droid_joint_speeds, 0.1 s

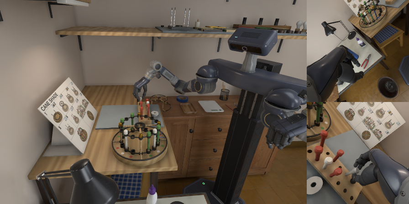R joints 98 69 -53 103 74 -92 -1, 373 -494 124, 0 0 -100, 99 -11 0, 19, tips 15 30 125, 23 64 125, 6 64 126, -10 41 66, -21 40 59. L joints 101 83 -30 121 126 -105 0, 248 298 231, 0 -1 -100, -82 57 0, 7, tips 15 -31 125, 15 -62 125, 6 -44 74, -10 -41 66, -21 -39 59. Torso joints 559. Base. Camera 892 497 639, -48 -76 -44, -85 52 3

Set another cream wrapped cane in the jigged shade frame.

[0.00, -0.02, -0.01, 0.00, -0.02, 0.01, -0.01, 0.89, 0.001, 0.021, 0.000, 0.000, -0.023, 0.000, 0.000, -0.020, 0.000, 0.000, 0.000, 0.000, 0.000, 0.000, 0.000, 0.00, 0.00, 0.00, 0.00, 0.00, 0.00, 0.00, 0.93, 0.000, 0.000, 0.000, 0.000, 0.000, 0.000, 0.000, 0.000, 0.000, 0.000, 0.000, 0.000, 0.000, 0.000, 0.000, 0.000, 0.000, 0.000, 0.00]
